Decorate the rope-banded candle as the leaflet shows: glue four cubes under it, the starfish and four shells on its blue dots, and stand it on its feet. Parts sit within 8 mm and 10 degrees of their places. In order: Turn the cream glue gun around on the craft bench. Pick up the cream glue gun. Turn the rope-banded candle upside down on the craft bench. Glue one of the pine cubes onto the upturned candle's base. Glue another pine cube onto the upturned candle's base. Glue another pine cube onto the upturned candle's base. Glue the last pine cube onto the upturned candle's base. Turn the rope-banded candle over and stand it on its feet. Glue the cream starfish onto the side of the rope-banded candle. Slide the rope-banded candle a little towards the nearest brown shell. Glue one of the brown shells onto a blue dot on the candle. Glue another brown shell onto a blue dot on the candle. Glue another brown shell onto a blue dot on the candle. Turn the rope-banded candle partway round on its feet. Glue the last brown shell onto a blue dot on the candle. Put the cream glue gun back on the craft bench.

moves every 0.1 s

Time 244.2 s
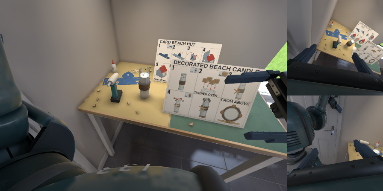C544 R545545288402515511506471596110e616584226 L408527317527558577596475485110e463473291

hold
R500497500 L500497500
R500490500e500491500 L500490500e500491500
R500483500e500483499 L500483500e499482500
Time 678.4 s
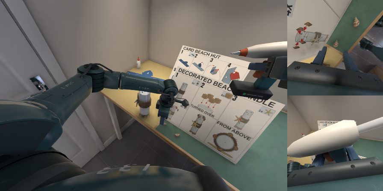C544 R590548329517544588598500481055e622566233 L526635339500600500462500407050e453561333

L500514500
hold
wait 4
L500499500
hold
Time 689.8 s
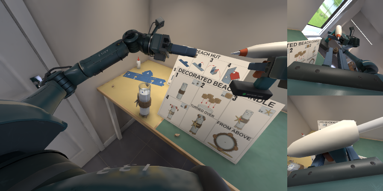C544 R590548329517544588598500481055e622566233 L538541337592503461470441425016e424565327

L475518512473500512500
L476519512472499511500
L476520511472499511500e481497492
L476520511473500511500e483495493
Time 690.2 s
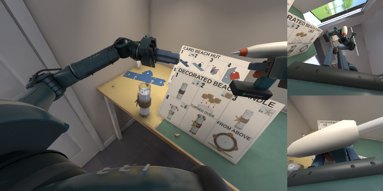C544 R590548329517544588598500481055e622566233 L528549341592502460483412456016e416565324

L475520512473500512500
L475520512473500512500
L476520512473500512500
L476519512473499511500
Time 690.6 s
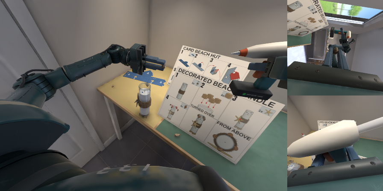C544 R590548329517544588598500481055e622566233 L518557347591502459500400494016e410563321

L475519511472499511500
L475518511473500512500
L475518512473500512500
L475518513473499512500
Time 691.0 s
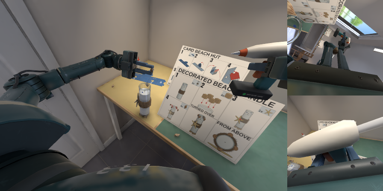C544 R590548329517544588598500481055e622566233 L507565352591502459516407533016e406562319

L475518512472499512500
L476517511472500511500
L476517511473500511500
L475517512473500512500
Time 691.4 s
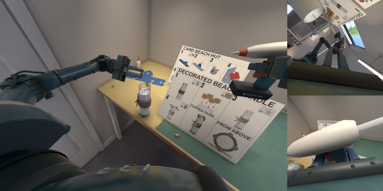C544 R590548329517544588598500481055e622566233 L497573357591500459530432567016e405562317

L475516512473499512500
L475516511473499511500
L477515511474500511500
L481513509478500509500
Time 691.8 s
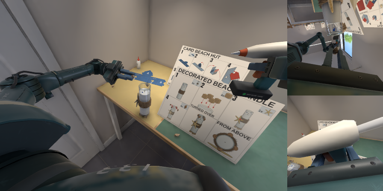C544 R590548329517544588598500481055e622566233 L486579362592500460538469587016e405562318

L487509507484500507500
L492505503
L498501501498500501500
hold
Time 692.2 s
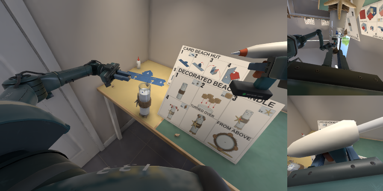C544 R590548329517544588598500481055e622566233 L483582364592500460539484591016e406562318

hold
L506509497500499500500
L513518494500498499500
L516519493499498499500
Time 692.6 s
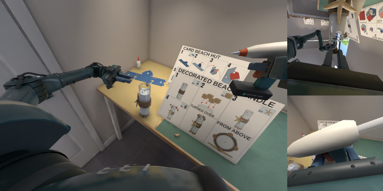C544 R590548329517544588598500481055e622566234 L485586363592500461538484591016e406564318

L515515494
L509508496
hold
hold
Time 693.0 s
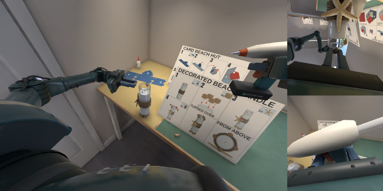C544 R590548329517544588598500481055e622566233 L490590361593499462537485592016e407566318

hold
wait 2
L502505499501499500500
L504509499
L506508498
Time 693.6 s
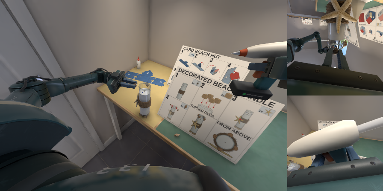C544 R590548329517544588598500481055e622566234 L490591361593499463536484592016e408567318

L507504498
L508502497e501497502
L507501497e501497502
L506499497
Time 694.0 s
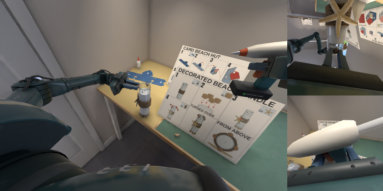C544 R590548329517544588598500481055e622566234 L493592360593499463536484592016e408566318

L505500497
L503501498
L502500499
hold
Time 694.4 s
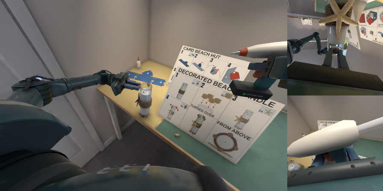C544 R590548329517544588598500481055e622566234 L495592359593499463536484592016e408567318

hold
hold
hold
hold
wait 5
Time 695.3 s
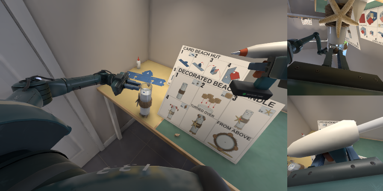C544 R590548329517544588598500481055e622566234 L495592359593500463536484592016e408566318

hold
hold
hold
hold
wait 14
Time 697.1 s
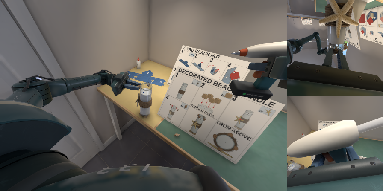C544 R590548329517544588598500481055e622566234 L495592359593499463536484592016e408566318

hold
hold
hold
hold
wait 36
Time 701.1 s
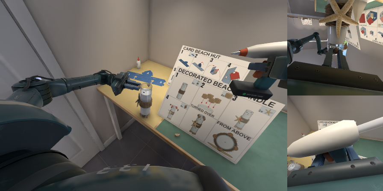C544 R590548329517544588598500481055e622566234 L495592359593500463536484592016e408566318

hold
hold
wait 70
L498500500
L497500501
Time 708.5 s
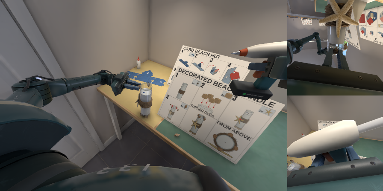C544 R590548329517544588598500481055e622566233 L495593359593500463536484592015e408566318

L496499501
L497499501
L496500501
L497501501
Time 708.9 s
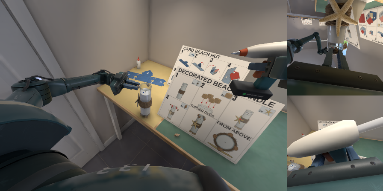C544 R590548329517544588598500481055e622566234 L493592360593499463536484592016e408566318

L498500501
hold
hold
hold
L490500504502500500500
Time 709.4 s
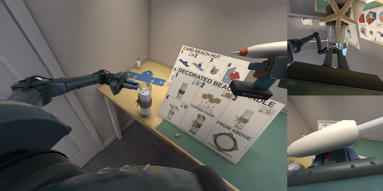C544 R590548329517544588598500481055e622566234 L493592360593499463536484592016e408566318

L481499508505500498500
L480495508514499494500
L486490505522498490500
L495484501527498488500
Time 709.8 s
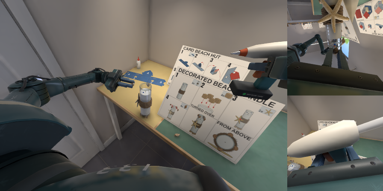C544 R590548329517544588598500481055e622566233 L486590363593499464533465588016e407566317

L503478498528499488500
L511473495528500489500
L517470493529500489500
L522469491529500489500
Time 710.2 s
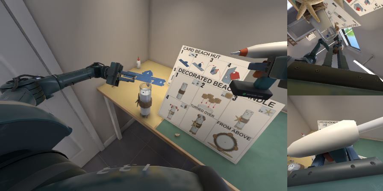C544 R590548329517544588598500481055e622566234 L490580361593498464523427565016e404564316

L526469489529501489500
L528469487529502489500
L530469486529502489500
L531470486529502489500
